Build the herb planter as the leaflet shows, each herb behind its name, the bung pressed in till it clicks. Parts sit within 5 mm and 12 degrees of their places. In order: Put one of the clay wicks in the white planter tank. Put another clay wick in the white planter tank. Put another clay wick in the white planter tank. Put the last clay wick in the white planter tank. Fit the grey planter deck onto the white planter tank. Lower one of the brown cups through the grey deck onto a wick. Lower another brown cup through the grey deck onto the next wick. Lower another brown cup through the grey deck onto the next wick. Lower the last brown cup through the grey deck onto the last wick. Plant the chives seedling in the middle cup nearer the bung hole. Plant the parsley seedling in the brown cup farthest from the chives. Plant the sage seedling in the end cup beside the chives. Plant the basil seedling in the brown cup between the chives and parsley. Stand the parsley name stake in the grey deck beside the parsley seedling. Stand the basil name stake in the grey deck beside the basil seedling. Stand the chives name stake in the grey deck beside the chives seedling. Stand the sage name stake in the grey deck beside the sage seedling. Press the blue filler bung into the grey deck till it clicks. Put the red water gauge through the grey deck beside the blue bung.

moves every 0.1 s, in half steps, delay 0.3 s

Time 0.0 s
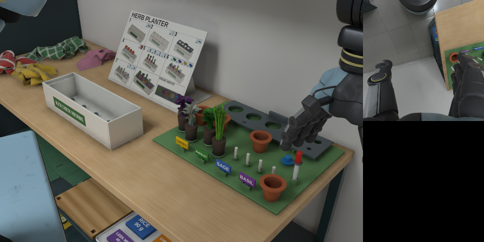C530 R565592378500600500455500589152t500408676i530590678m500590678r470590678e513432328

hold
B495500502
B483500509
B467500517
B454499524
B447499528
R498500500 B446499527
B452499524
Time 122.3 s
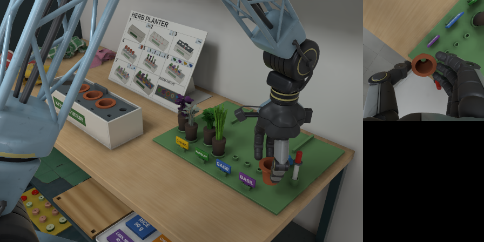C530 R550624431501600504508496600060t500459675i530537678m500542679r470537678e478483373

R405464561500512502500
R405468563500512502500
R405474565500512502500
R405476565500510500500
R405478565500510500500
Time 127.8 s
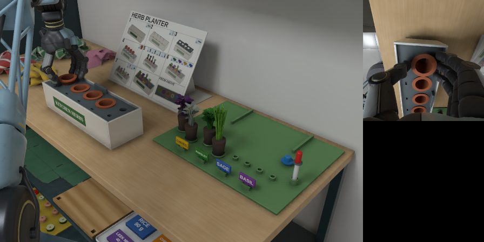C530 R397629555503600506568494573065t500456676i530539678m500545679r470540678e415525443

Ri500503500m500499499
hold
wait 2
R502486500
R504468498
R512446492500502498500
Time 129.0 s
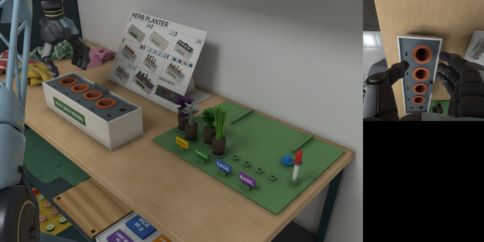C530 R402616552505600506570492571072t500451676i530546678m500547678r470546678e417517438

R591478439496510496500t500505500i500495501m500495501r500495501
R593480437496510496500t500505500i500495500m500495500
R593482437496510496500t500505500i500495500m500495500r500495500
R593486439496510496500t500501500i500499500m500499500r500499500
R593488439496510496500t500503500i500498500m500498500r500498500
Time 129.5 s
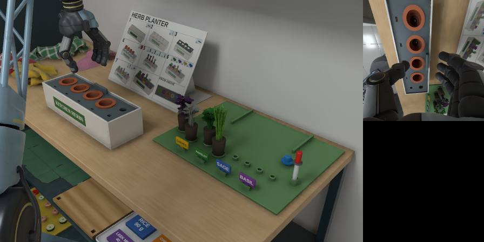C530 R428608534508600503576491564064t500455676i530542678m500542678r470542678e426502425

R593488439496510496500t500501500
R593488439496510496500i500499500m500499500r500499500
R593490439496510496500t500504500i500498500m500498500r500498500
R593490439496510496500t500501500i500499500m500499500r500499500
R595490439496510496500t500504500i500498500m500498500r500498500
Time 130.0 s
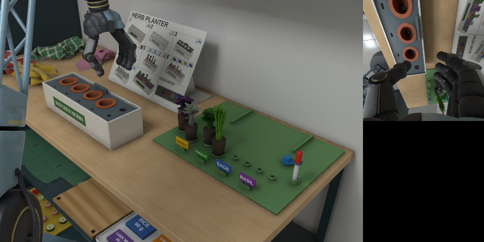C530 R449606520511599501581491558060t500457676i530540678m500540678r470540678e433492413

R595492439494510496500t500501500i500499500r500499500
R595494439494510496500
R593496441494512496500
R593498441496512498500
R595500441496512498500
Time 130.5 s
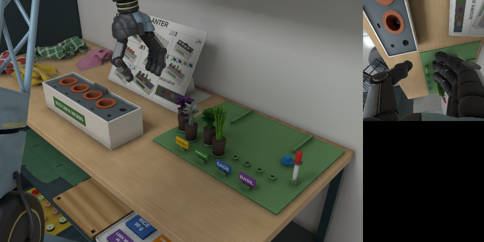C530 R474603504514599496585490551056t500460676i530539678m500539678r470538678e439487405

R597502441494510498500e534494482
R597504443494512498500
R597510445494512500500
R597514445494512500500
R595518449494512500500
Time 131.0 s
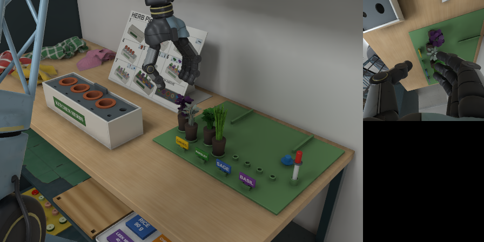C530 R501604487515598490591491541056t500460676i530539678m500539678r470538678e447485400

R585522455494512500500
R571522463494510502500
R548518477496508502500
R530514486498504500500
R514510494
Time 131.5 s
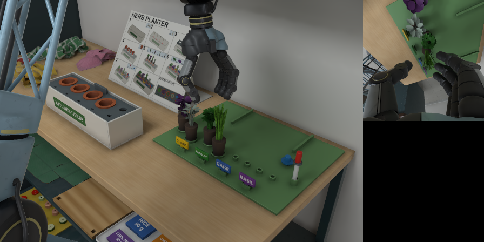C530 R521608476512598484594494533056t500460676i530539678m500539678r470538678e456487401

R506506496
R502504498
hold
hold
hold
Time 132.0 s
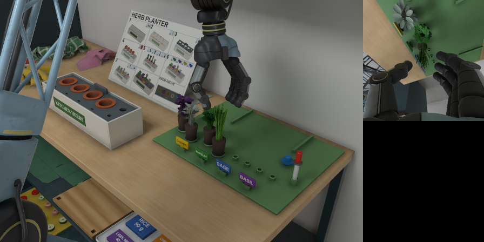C530 R525611474512598483595494531056t500460676i530539678m500539678r470538678e458489402

R502510496
R504526494
R504548496
R502564498
R498572500
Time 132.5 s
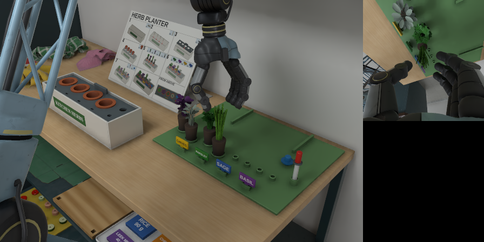C530 R525613473512598483595494531056t500460676i530539678m500539678r470538678e459489403

R500570500
R500566500
R500560500t500502500i500498500m500498500r500498500
R500552498i500499500m500499500
R500542500t500506499i500497499m500497499r500497499
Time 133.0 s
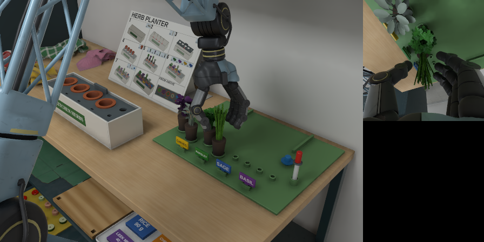C530 R526631473512598483595494531056t500460676i530539678m500539678r470538678e462495410

R500534500t500501500i500499500m500499500r500499500
R498526500
R498518498
R500510500
Rt500499500
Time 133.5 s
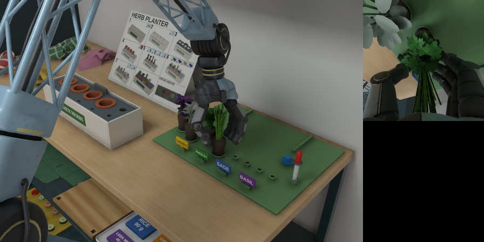C530 R526642473512598483595494531051t500462676i530537678m500537678r470536678e464499415

Rt500502500i500498500m500498500r500498500
R500506498t500505500i500495500m500495500r500495500
Rr500495500
Rt500505500i500495500m500495500r500495500
Rt500505500i500495500m500495500r500495500
Rt500501500i500499500m500499500r500499500
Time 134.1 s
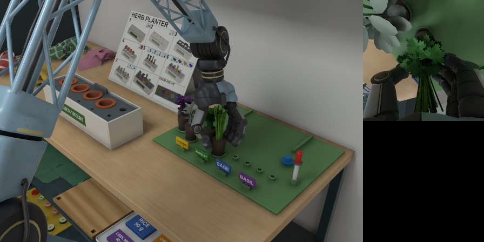C530 R526642473512598484595494531043t500466676i530533678m500533678r470532678e464499415

Rt500504499i500498499m500498499r500498499
Rt500506498i500498499m500497499r500498499
hold
Rt500505499r500498500
hold
Ri500499500
Rm500496500r500499500
R500504498
R500492498t500505499i500499500
R500480498498502500500m500496499r500499500
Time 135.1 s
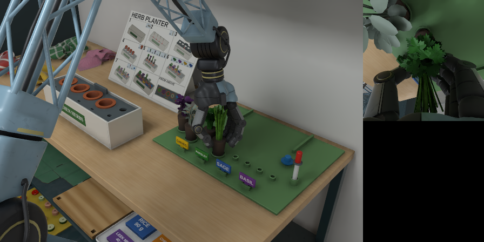C530 R526642473512598483595494531037t500470675i530527677m500530678r470526677e464500415

R498466494500504500500m500495499
R494460490500508500500i500499500r500499500
R486454476500520500500m500494498
R476452468500530500500
R464450470500536498500
R450450475500538500500
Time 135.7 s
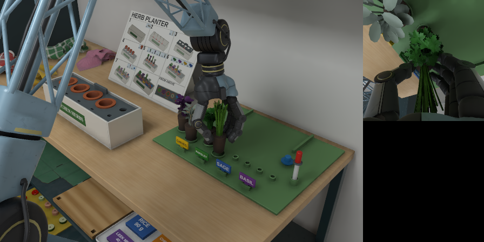C530 R525635471511598483596494527036t500471675i530527677m500531679r470525677e461495411

R436454493500540500500m500494499
R424456507498540500500
R412462525498538500500
R405466541498538500500
R403470553500536500500
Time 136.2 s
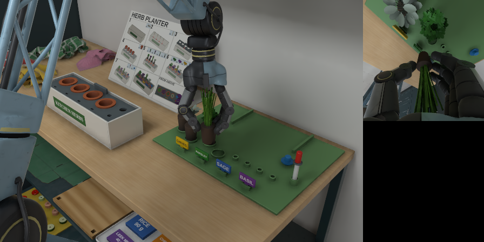C530 R510622466505598481599493490036t500471675i530526677m500531678r470525677e451488403

R405474559500534502500t500503499
R405478563500532502500e474508516
R407480565500532500500
R409482567500530500500
R409484569500528502500
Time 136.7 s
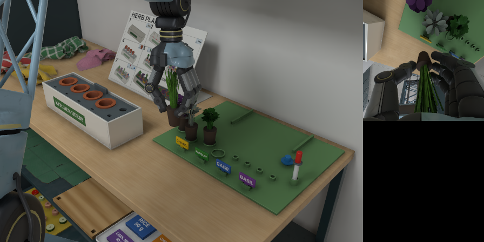C530 R486614479499598480591492459037t500471675i530526677m500531679r470525677e441487405

R411486571500528502500t500504499
R411488571500528500500
R411490571500528500500
R411490573502526500500
R415492573502526500500
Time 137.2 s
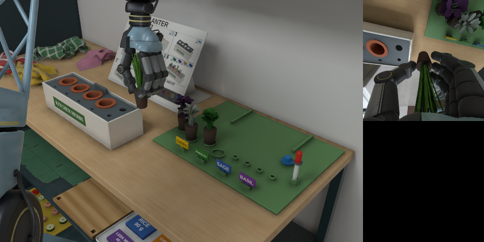C530 R464610496495598480579492439037t500471675i530526677m500530679r470525677e433492413

R413494573502526502500
R413500573500526502500
R417506573500526500500
R423518565502524500500
R435530555502520500500
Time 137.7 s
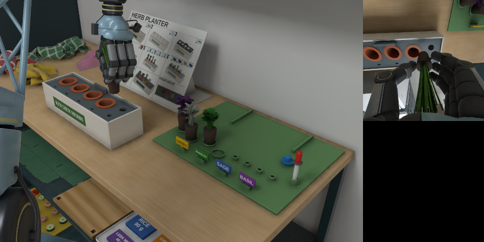C530 R441608515491598482561492422037t500471675i530526677m500530679r470525677e424500423

R460536533502512502500
R480534518502506502500
R494524504
R500512500
hold
